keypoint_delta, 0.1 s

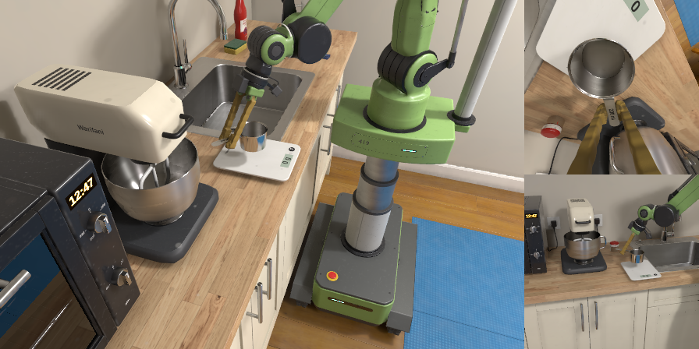R -91 584 827, -40 88 -25, 60 4 -80, 14. Camera 1607, 0 65 76, 100 0 0

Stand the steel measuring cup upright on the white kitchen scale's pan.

R495521513507500494489500515
